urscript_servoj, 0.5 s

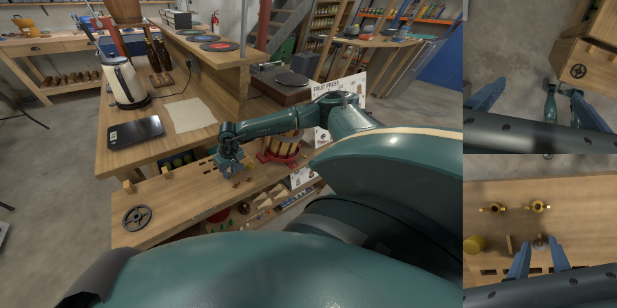R joints 72 56 -97 106 -106 72 49, 416 -261 39, 0 0 -100, -6 100 0, 31. L joints 132 49 -115 80 -65 103 -152, 482 332 408, 0 0 -100, 0 -100 0, 110. Torso joints 369. Base. Head -35 46. Camera 95 -46 557, 56 -40 -72, -58 -82 0
servoj([1.2613, 0.9808, -1.6916, 1.8497, -1.8506, 1.2618, 0.8636]) # right
rq_move(184) # right
servoj([2.3090, 0.8568, -2.0126, 1.3983, -1.1375, 1.7890, -2.6573]) # left
rq_move(0) # left
set_torso([0.369])
set_base([0.000, 0.000, 0.0000])
set_head([-0.6144, 0.8079])

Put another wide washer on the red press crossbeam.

servoj([1.2822, 1.0026, -1.6786, 1.8712, -1.8310, 1.2870, 0.8553]) # right
rq_move(255) # right
servoj([2.3099, 0.8578, -2.0125, 1.4000, -1.1376, 1.7891, -2.6565]) # left
